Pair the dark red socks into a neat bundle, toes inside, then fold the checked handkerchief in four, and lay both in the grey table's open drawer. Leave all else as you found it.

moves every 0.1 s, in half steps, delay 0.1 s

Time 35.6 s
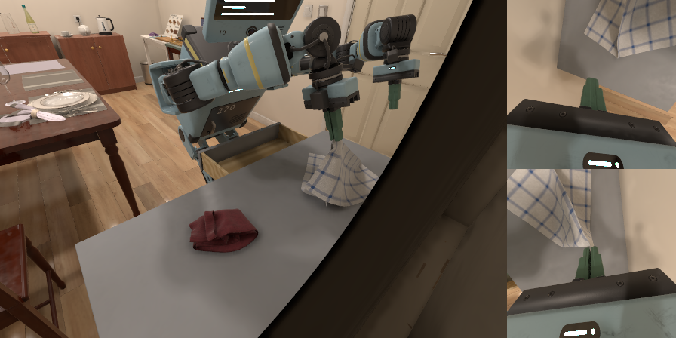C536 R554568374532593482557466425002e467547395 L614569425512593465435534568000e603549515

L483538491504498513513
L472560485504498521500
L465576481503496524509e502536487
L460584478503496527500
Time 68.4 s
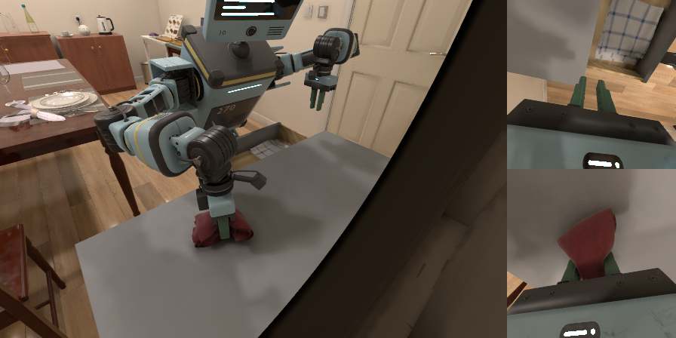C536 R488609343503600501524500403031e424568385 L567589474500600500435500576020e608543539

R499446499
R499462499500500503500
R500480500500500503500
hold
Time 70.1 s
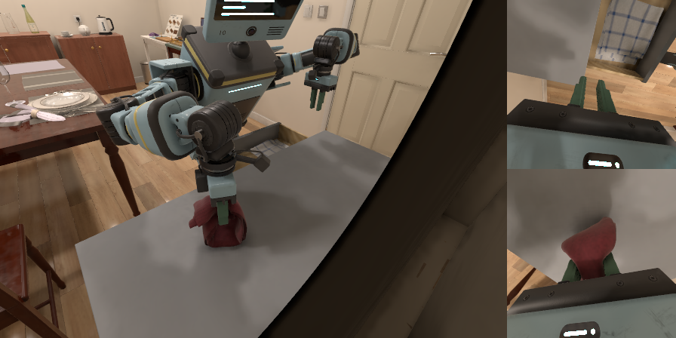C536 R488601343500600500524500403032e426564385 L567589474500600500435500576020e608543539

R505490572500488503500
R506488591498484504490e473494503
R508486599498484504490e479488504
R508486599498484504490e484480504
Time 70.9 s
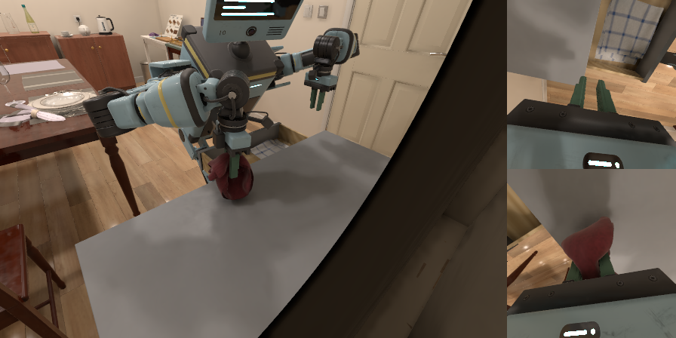C536 R491595382494600496545499411023e420558387 L567589474500600500435500576020e608542539

R510502601498486504504
R510506601498488504500
R510508601500488503496 L500498500
R510510601500488503500
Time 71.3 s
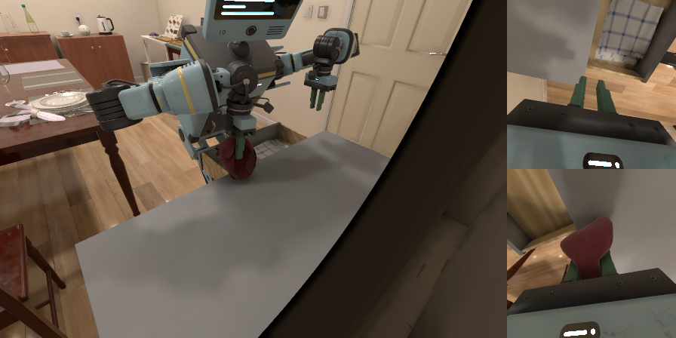C536 R493596406492599494555499417024e426556386 L567589474500600500435500576020e608542539

R510512601500488503500e555486500
R510516598500488503500e564484503
R508526594500490503500e566492504
R509540588500490503500
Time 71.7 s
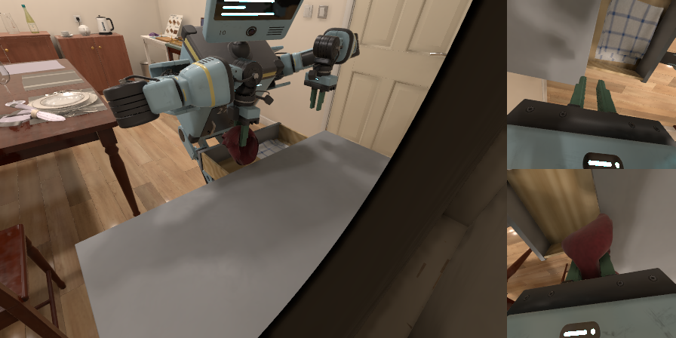C536 R495600428490599492562500422024e440553386 L567589474500600500435500576020e608543539

R505564564
R503584535500496500500
R501596516
R500598506e507556496
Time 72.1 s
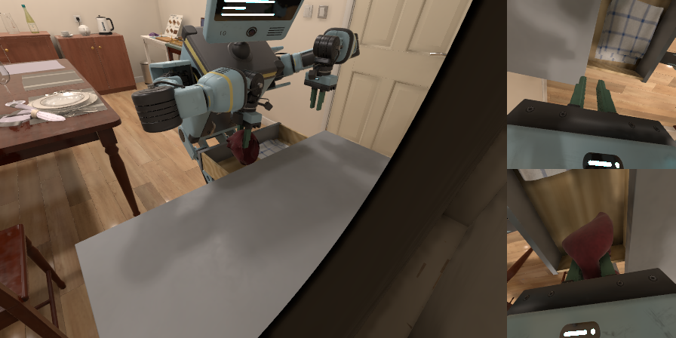C536 R496615437489599490565500424024e450562387 L567589474500600500435500576020e608543539

R499594501e500556497
R500586500501498499500e500552500
R500570500e500540500
R500548500
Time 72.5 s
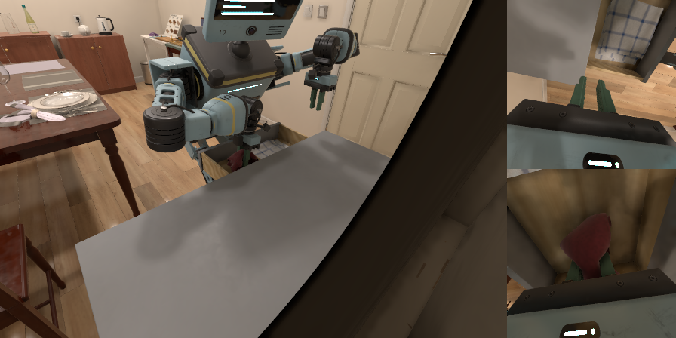C536 R496635437489599491565500424024e450573386 L567589475500600500435500576020e608543539

R500524500
hold
R500500500
hold
hold
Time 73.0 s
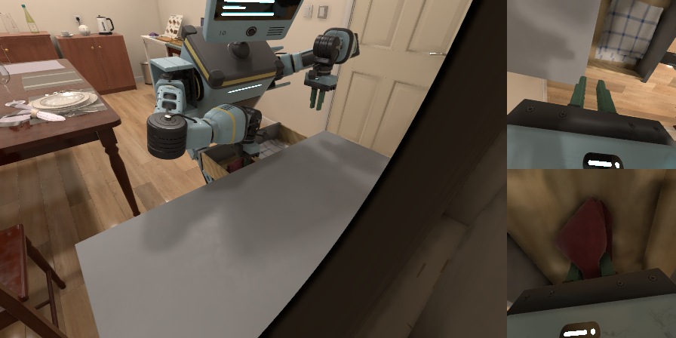C536 R496639437490599491565500424024e450575386 L567589474500600500435500576020e608543539

R500500500500500500527
R500496500
R500494500500500500540
R500492500500500500531
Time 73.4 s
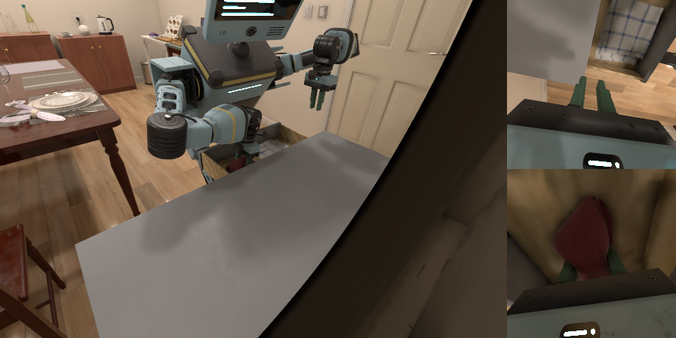C536 R496639437490599491565500424061e450574386 L567589474500600500435500576020e608543539

R500492500500500500540
R501494499500500500529
R501490499
R500472500
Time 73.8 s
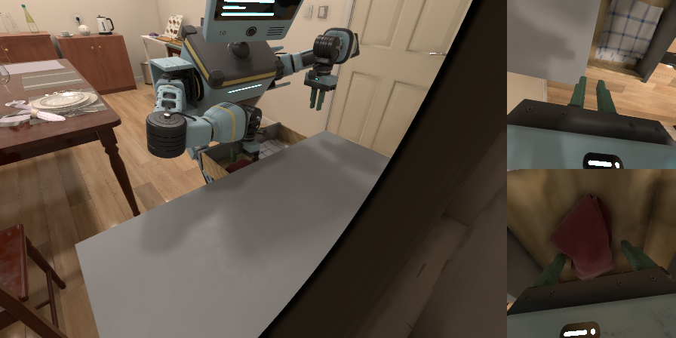C536 R496636437490599491565500424104e450573386 L567589474500600500435500576020e608543539

R500448500
R500422500
R501404499
R506396495e497434506
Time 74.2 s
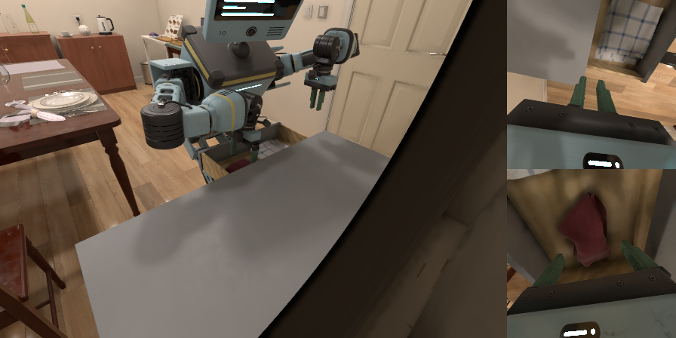C536 R496618437490599491566500425104e449564386 L567589474500600500435500576020e608543539

R510396488e493430507
R518396478499502501500
R522402474
R522420477e491442511
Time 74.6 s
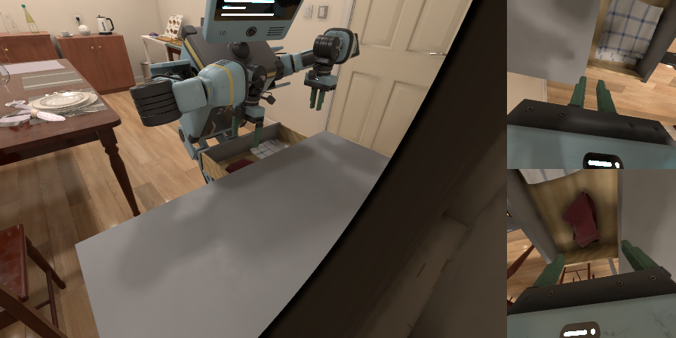C536 R500598433490599491565500424104e448551388 L567589475500600500435500576020e608543539

R518444481e493448512
R509470489e494474505
Re499494501
hold
